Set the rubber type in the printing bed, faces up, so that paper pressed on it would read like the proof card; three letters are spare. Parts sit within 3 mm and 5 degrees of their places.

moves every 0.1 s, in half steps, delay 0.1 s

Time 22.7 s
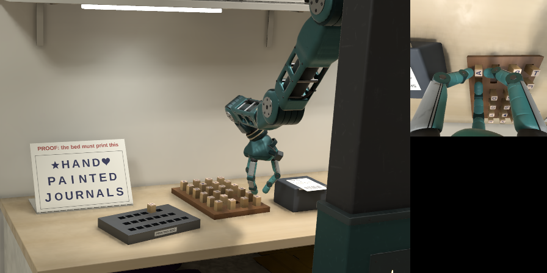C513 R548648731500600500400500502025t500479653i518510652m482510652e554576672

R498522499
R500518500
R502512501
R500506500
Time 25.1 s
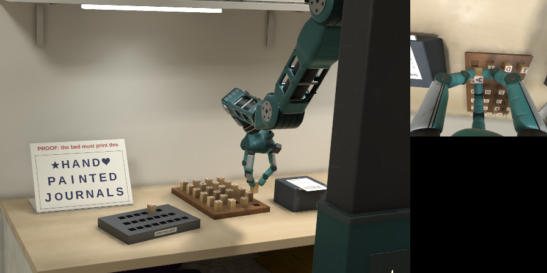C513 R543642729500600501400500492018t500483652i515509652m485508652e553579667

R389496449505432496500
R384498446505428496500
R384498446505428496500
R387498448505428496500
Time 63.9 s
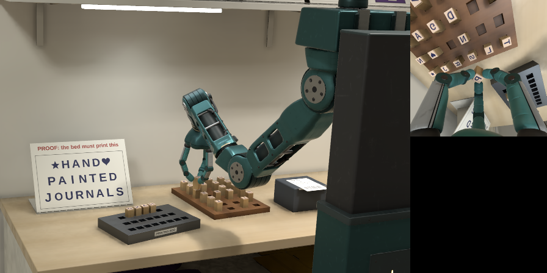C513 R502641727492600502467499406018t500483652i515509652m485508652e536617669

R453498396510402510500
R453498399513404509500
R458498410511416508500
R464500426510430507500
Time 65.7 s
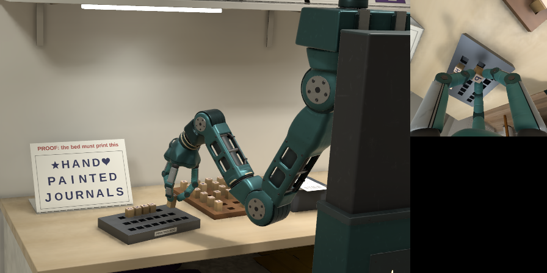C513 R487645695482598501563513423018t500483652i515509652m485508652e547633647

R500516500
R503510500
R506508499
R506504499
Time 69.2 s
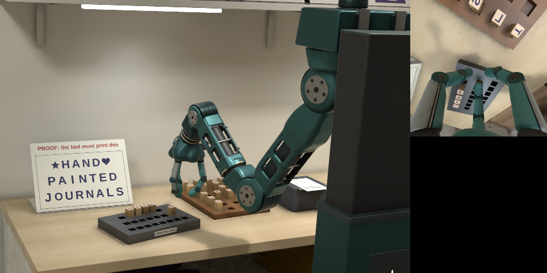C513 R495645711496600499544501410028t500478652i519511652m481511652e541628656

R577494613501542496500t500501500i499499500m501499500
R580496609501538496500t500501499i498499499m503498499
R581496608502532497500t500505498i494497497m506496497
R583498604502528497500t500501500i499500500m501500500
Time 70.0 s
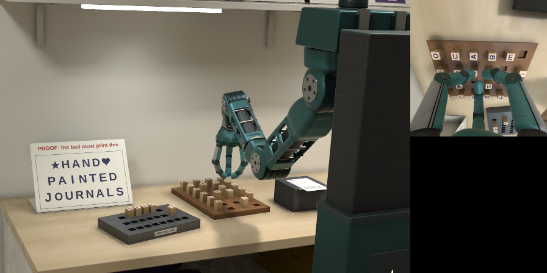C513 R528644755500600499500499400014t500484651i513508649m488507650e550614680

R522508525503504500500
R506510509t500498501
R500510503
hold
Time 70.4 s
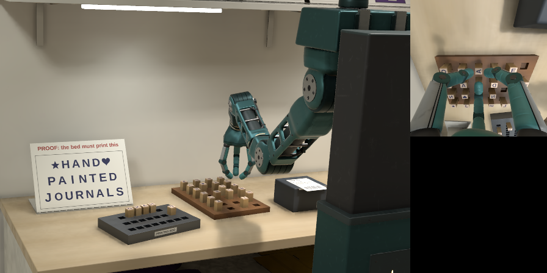C513 R533646760500600500498500400024t500480652i518510652m483510653e553612684

hold
hold
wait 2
R500510497
R498520496500498500500
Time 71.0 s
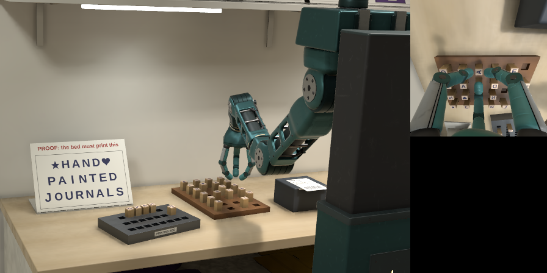C513 R533646760500600500498500400025t500479653i518510653m482510653e553612684

R497526498
R497524500
R500524500
R500520500
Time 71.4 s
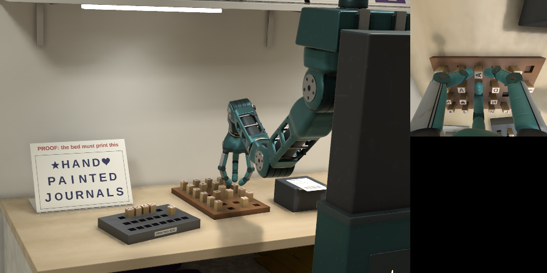C513 R532651759500600500499500400025t500479653i518510653m482510653e553614682

R501512498
R500506500
hold
hold
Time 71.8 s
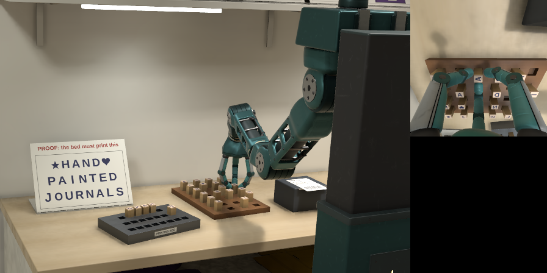C513 R532654759500600500499500400025t500479653i518510653m483510653e553614682

R500500500t500503500i498499500m503498500
Rt500505500i496497500m504498500
Rt500505500
Rt500503499i496498498m504498498
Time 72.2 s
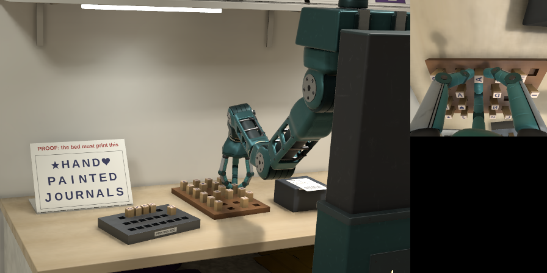C513 R532654759500600500499500400020t500482653i516509653m485509653e553614682

Rt500505497i492496496m508495496
Rt500506496i492495495m508495495
Rt500506497
Rt500504498i494496497m506497497
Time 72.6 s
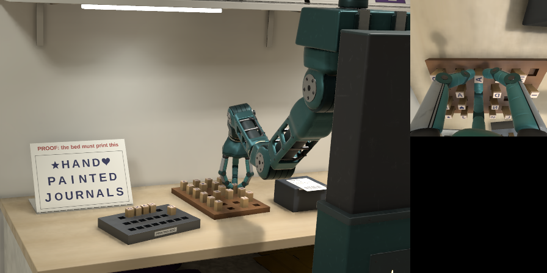C513 R532654759500600500499500400017t500483652i515509652m486508652e553614682

Rt500503499i495497498m504498498
hold
hold
R500492500
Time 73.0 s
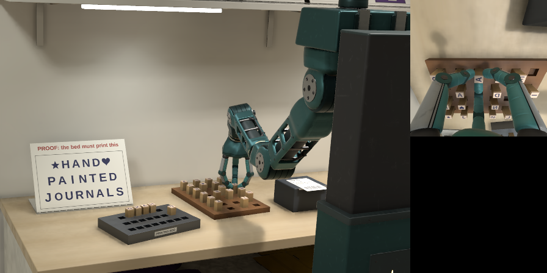C513 R532654759500600500499500400018t500483652i516509652m486508652e553614682

R500482500
R500468500
R500458497
R492452490
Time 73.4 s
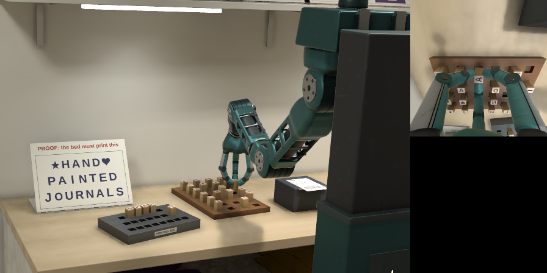C513 R532649759500600500499500400018t500483652i516509652m486508652e553614682

R481454475500498500500
R461470448503496500500
R440488422507494497500
R425496401507492497500t500505498i494496497m505497498
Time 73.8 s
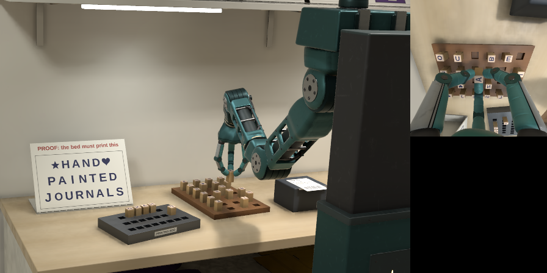C513 R527641751500600502501502400018t500483652i516509652m486508652e550614681

R421496393507492497500i493495496m506496497
R419498390507492497500t500506497i492495496
R419498390507490497500i493495496
R417498391507490497500m507496497
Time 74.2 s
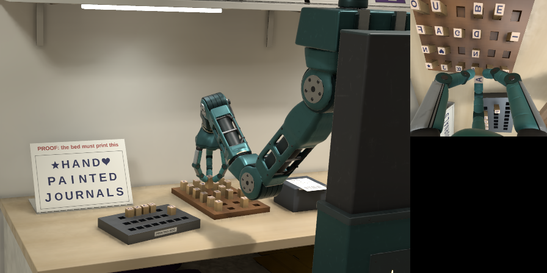C513 R510641729501600509507509401017t500483652i515509652m486508652e543623666

R419498392507492497500t500505498
R419500392507492497500
R421500393507492497500
R429498406507492497500t500504498i494496497m505497497
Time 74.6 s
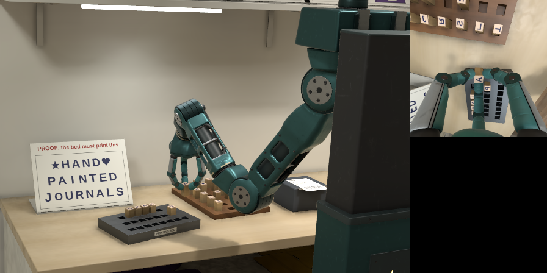C513 R493640706503599515514515402017t500483652i515509652m486508652e536627652

R443500424504494498500t500503499i495496498m504497498
R463506452501496498500i495496498m504497498
R481510475i495496498
R492510490i495496497m504497498
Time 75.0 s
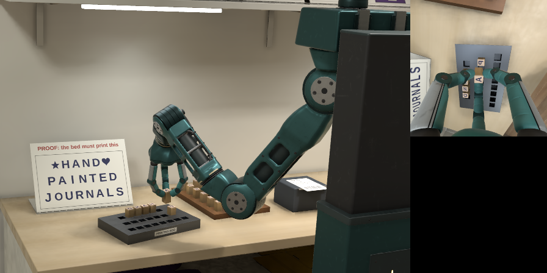C513 R483640692503598519517518403018t500483652i516509652m486508652e531627643

R498510499
hold
hold
R500500500
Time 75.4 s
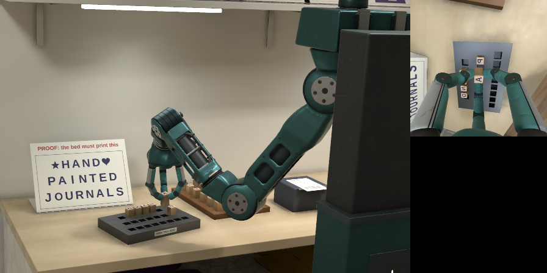C513 R482642691503598518518517403018t500483652i515509652m486508652e531628642

hold
Rt500504498i495496498m504497498
hold
Ri496496498m504497498
Ri495496497m504497498
R500502500i495496497m504497498
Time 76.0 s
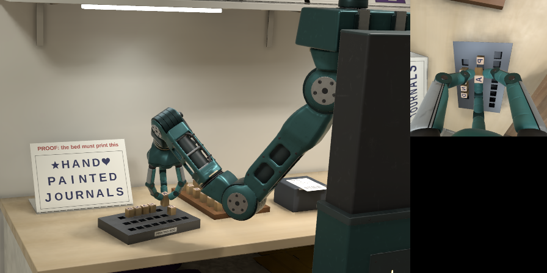C513 R482642691503598518518517403018t500483652i516509652m486508652e531628642

R500508500502498501500i495496497m504497498
R502514501i495496498
R502520501500498503500i495496498
R500522500i495496498
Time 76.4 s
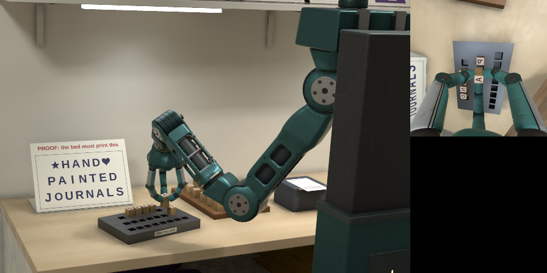C513 R482644691503598519518518403018t500483652i516509652m486508652e532629641

R500522500i495496497m503497498
R500518500i495496497m503497498
R501512498i495496497m504497498
R501506496i495496498
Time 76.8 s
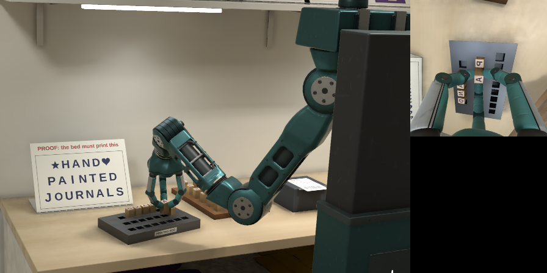C513 R482648691502598519519518403018t500483652i515509652m486508652e535630640

R499504494i495496498
R499504494i495496498
R500506500497500500500i495496497m504497498
R500506503494500501500i495496497m504497498
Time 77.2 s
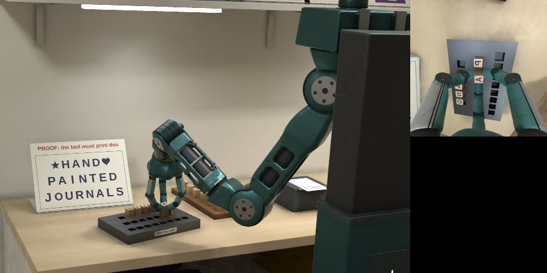C513 R482650690502598519519518403018t500483652i516509652m486508652e535630640

R500504503494500501500i495496497m504497498
Ri495496498
Ri495495497m504497498
R500500500i495495497m504497498
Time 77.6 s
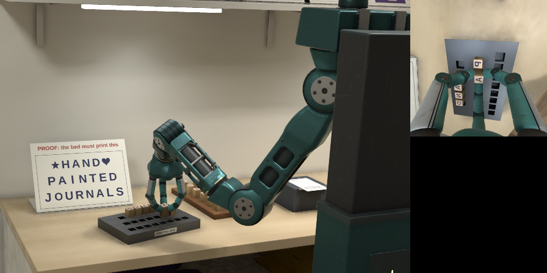C513 R482651691501599516519515403018t500483652i515509652m486508652e535630640

R500500500498500499500i495495497m504497498
R499504504492500501500i495495497m504497498
R501508508484500501500i495495497m504497498
R500512510482500502500i495495497m504497498
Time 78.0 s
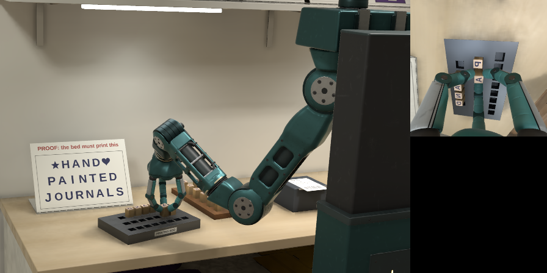C513 R482651691501599515519514403018t500483652i515509652m486508652e535630641

R500512507483500503500i496496498m503497498
Rt500501500i499499500m501499500
R502502501497500500500t500499500i501500500m499500500
Rt500498500i501501500m499501500
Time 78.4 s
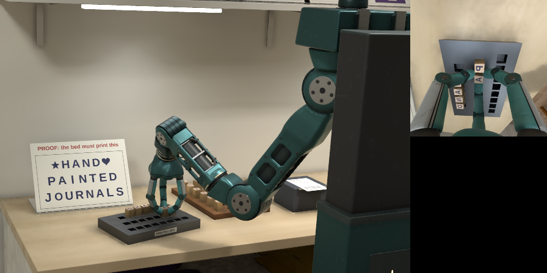C513 R482653692500600503519503402018t500483652i516509652m486508652e535629645

Rt500498500i502501500m498501500
Rt500498500i502501500m498501500
Rt500498500m498501500
R500500500t500498500m497502500
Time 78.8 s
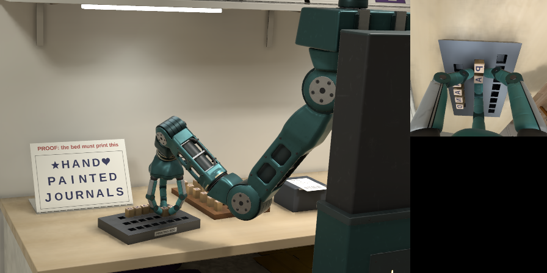C513 R482653692500600502519502402023t500480652i518510652m484509652e535629645

Rt500498500i501501500
hold
hold
hold
R500492500
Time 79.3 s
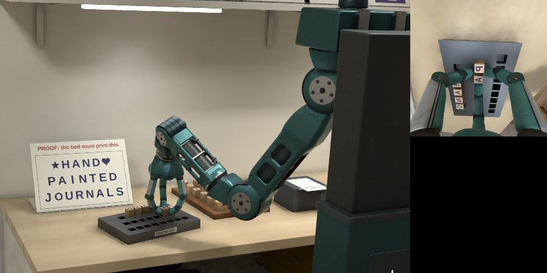C513 R482653692500600502519502402028t500478652i519511652m481511652e535629645

R500484500
R500470500
R501462506
R510470534500502500500
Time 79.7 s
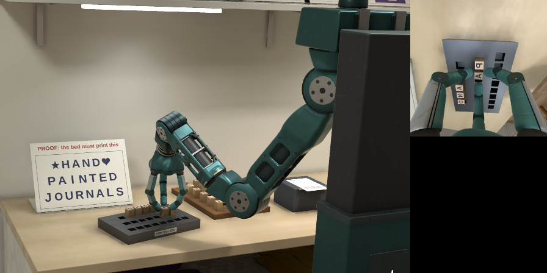C513 R482649692500600502519503402028t500478652i519511652m481511652e534628646

R519482567498506499500
R528490600498510499500
R533494621499512502500t500501500i499499500m501499500
R536496627499512502500t500503499i496498499m504498499
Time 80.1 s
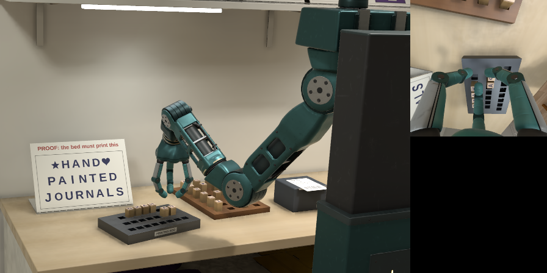C513 R486645708500600501513501401028t500478652i519511652m481511652e532624654

R537496626500512500500t500501500i499499500m501499500
R537496626500512500500t500502499i497498499m503498499
R535496624502512501500t500500501i501501501m499501501
R531496609502512501500
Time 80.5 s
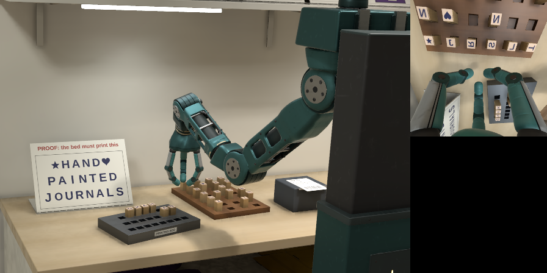C513 R493644732500600500506500400023t500480652i517510652m483510652e533615669

R524498588503510500500t500499501
R516504557
R507510529502502501500
R502512511
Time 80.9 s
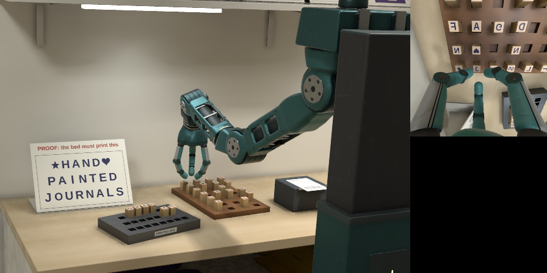C513 R499645752500600500499500400025t500479653i518510653m482510653e534604681

R499508502
R498506499
hold
hold
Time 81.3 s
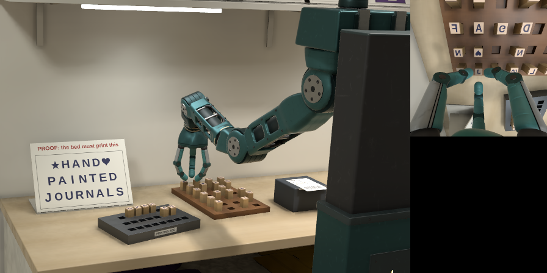C513 R499646752500600500499500400025t500479653i518510653m482510653e534604681

R500500500
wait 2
R500508500
R500518500
R500524500
R500526500
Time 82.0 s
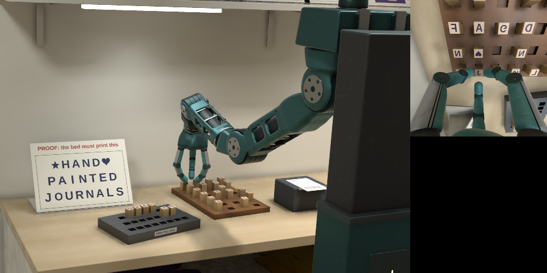C513 R498648752500600500499500400025t500479653i518510653m482510653e534605681

R500524500
R500520500
R500512500
hold
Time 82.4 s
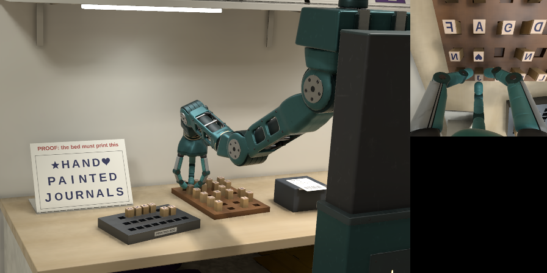C513 R498653752500600500499500400025t500479653i518510653m482510653e535605680

R500502500
Rt500503500i497498500m503498500
Rt500505500i495497500m505497500
R500498500t500501500i499499500m501499500
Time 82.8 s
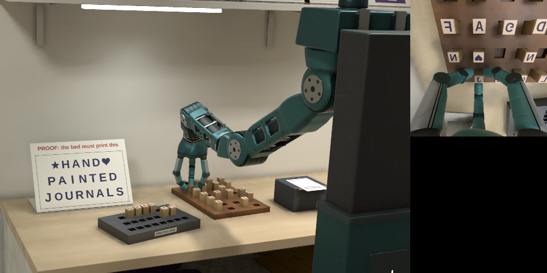C513 R498654752500600500499500400023t500480653i517510653m483510653e535606680

Rt500504498i495497497m505497497
R500498500498500499500t500507497i491495495m509495495
Rt500507497i492495496m508495496
hold
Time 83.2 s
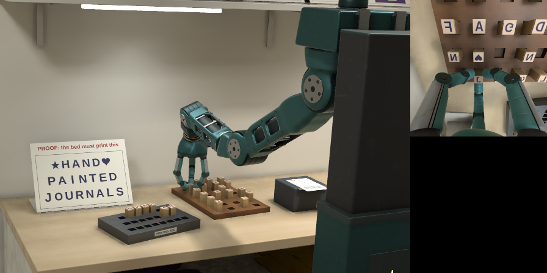C513 R498654752500600500499500400018t500483652i515509652m485508652e535605681

hold
R500492500
R500484500
R500470500
R501460498500502500500
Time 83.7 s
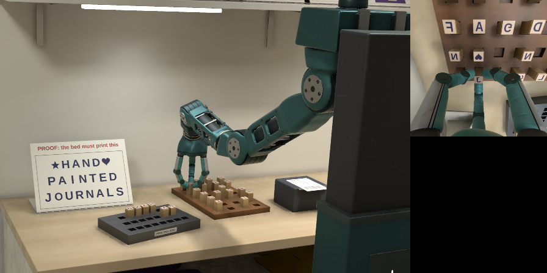C513 R498653752500600500499500400018t500483652i515509652m486508652e534605681

R499452494500512500500
R499454487502526501500
R498470474500552503500
R499488463498578503500
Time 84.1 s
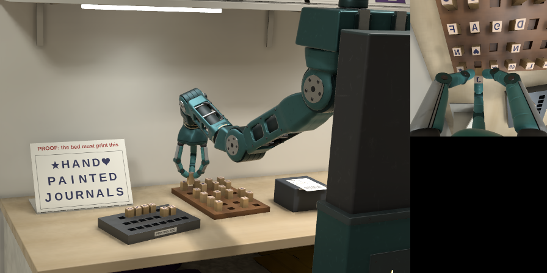C513 R498643751500600501489501401018t500483652i515509652m486508652e533603681

R496496461499592504500
R494496464501598508500
R482496480507598515500
R471494499511594522500
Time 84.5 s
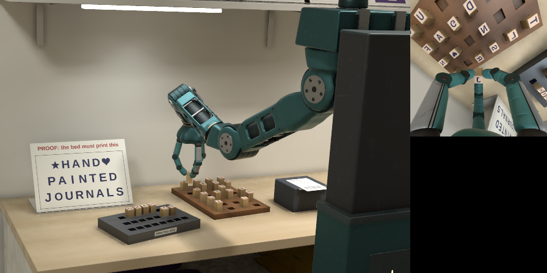C513 R497641743495600502433498426018t500483652i515508652m486508652e528601679

R457494519516588536500
R450494533520582545500
R446494535515580555500
R447492531511576561500
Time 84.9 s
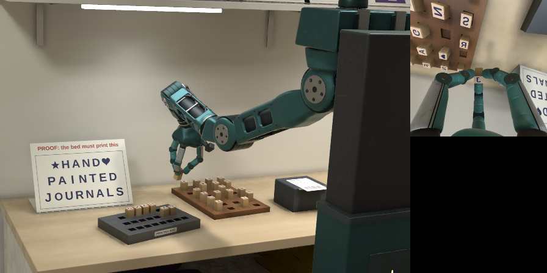C513 R488640747478595522404482481018t500483652i515508652m486508652e525596681

R449488521503576563500
R454486510493574563500
R460486499485574563500
R464488489476574562500
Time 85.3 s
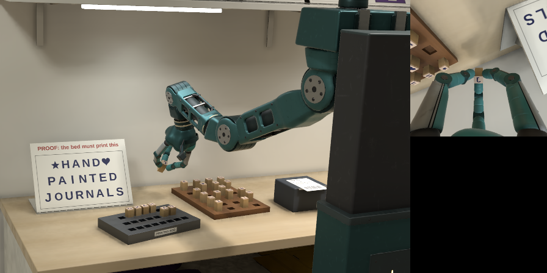C513 R477637752457579543424442531018t500483652i515508652m486508652e528597682

R470486477464572558500
R475488466455570554500
R483490451446568550500
R491490440439564543500
